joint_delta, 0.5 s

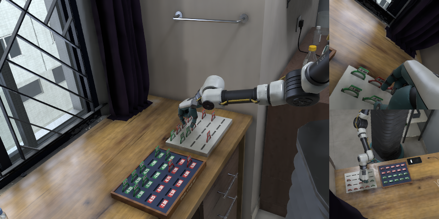R joints 7 39 67 24 -40 24, 447 -584 830, 6 -3 -100, 87 -49 7, 12, tips 15 27 124, 15 66 125, 7 43 74, -10 40 66, -21 39 59. Torso joints 447. Base. Camera 315 503 1531, 18 -85 -50, -98 -15 -9

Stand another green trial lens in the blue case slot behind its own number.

R511491474498516487495t500504500i500496500m500500500r500500500l500499499 B500500500
